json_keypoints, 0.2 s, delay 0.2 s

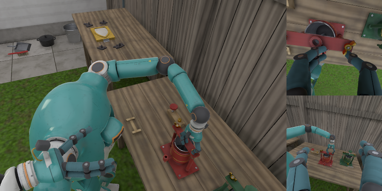R 186 -253 1336, 77 63 -10, 64 -74 21, 126, tips 0 -75 146, 12 74 147, -12 74 147. L 518 27 967, 0 -1 -100, 60 -80 1, 46, tips 0 35 147, 12 -28 147, -12 -28 146. Base. Camera 321 -510 1794, -6 72 -70, 99 13 5
{"right": {"points": [93.4, -328.5, 1347.9, 139.3, -198.4, 1321.2, 232.2, -307.0, 1351.3], "thumb": [0.0, -74.9, 145.6], "index": [11.5, 73.6, 146.7], "middle": [-11.5, 73.6, 146.7]}, "left": {"points": [517.5, 27.9, 1086.8, 537.5, 0.4, 967.1, 498.1, 53.6, 966.6], "thumb": [0.0, 35.4, 146.7], "index": [11.5, -28.0, 146.7], "middle": [-11.5, -28.0, 146.5]}, "base": [0.0, 0.0, 0.000]}

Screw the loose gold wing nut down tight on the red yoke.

{"right": {"points": [93.2, -328.2, 1347.9, 139.0, -198.1, 1321.2, 232.0, -306.8, 1351.3]}, "left": {"points": [538.9, 53.8, 1085.4, 555.2, 28.3, 965.7, 522.9, 76.9, 965.2], "thumb": [0.0, 26.9, 144.7], "index": [11.5, -28.1, 146.6], "middle": [-11.5, -28.1, 146.4]}, "base": [-0.3, -0.1, 0.000]}
